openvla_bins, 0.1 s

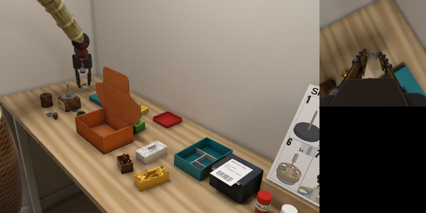R -408 -132 1569, -14 62 77, 96 -10 26, 37. Base. Camera 625, 2 -90 -43

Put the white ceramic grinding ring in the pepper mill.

126 122 111 128 127 128 55 128 128 128
